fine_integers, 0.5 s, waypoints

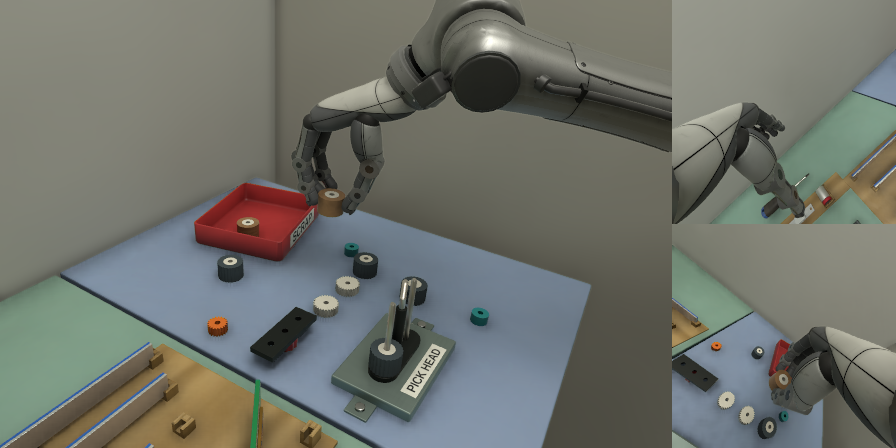R 652 -319 969, 8 3 -100, 96 27 8, 25, tips 15 30 134, 25 71 135, 6 71 135, -11 66 131. L 649 183 1101, 0 0 -100, -100 0 0, 104, tips 9 10 133, 25 -112 135, 6 -113 135, -11 -113 131. Base. Camera 302 77 1220, 58 -67 -48, -74 -67 5
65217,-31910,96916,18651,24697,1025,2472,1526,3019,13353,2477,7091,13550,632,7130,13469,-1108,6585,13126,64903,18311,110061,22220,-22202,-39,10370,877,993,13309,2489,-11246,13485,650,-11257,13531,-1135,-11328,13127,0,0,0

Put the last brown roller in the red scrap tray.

80059,-35434,92345,17253,25273,1779,1058,1521,4010,13094,2382,6470,13326,628,6846,13374,-1110,6580,13128,64891,18318,110057,22213,-22196,-43,10370,877,993,13309,2491,-11246,13485,652,-11258,13531,-1135,-11328,13127,3,-1,1
